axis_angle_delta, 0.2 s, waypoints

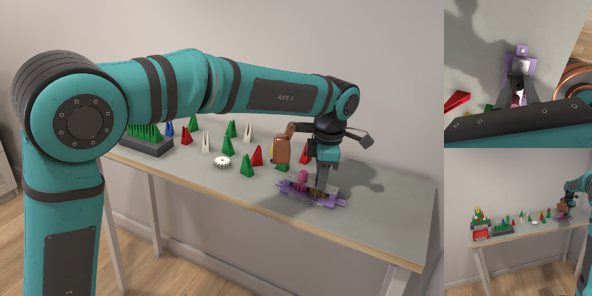R 732 -49 48, 0 0 -100, -74 -67 0, 24. Camera 84 -456 587, 54 66 -52, 77 -63 -1

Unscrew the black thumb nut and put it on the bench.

position: 0.0 -0.1 0.0; rotation: 0.00 0.00 1.00 31.5; gripper: 1.3
